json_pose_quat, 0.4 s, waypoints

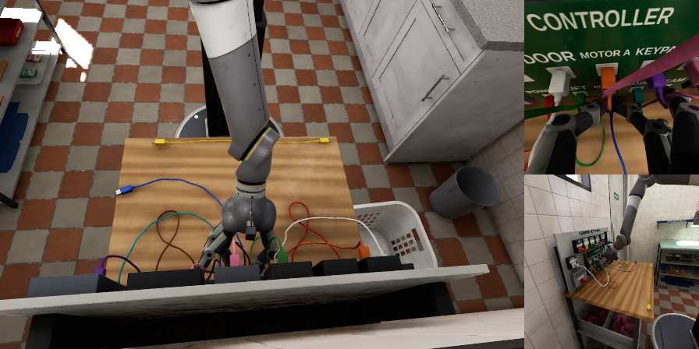R 739 -63 887, 67 -11 -73, -20 -98 -4, 10, tips 0 -19 176, 30 97 175, 0 14 178, -30 94 176. Camera 862 -120 1565, -45 17 -88, 16 98 11
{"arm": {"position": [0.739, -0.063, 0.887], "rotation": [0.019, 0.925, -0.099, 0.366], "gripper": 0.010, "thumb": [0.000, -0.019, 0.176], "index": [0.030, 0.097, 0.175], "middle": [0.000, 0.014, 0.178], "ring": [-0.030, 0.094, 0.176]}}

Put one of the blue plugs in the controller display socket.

{"arm": {"position": [0.747, -0.063, 0.886], "rotation": [0.019, 0.926, -0.097, 0.365], "gripper": 0.000, "thumb": [0.000, 0.000, 0.168], "index": [0.030, 0.095, 0.176], "middle": [0.000, -0.014, 0.164], "ring": [-0.030, 0.094, 0.177]}}
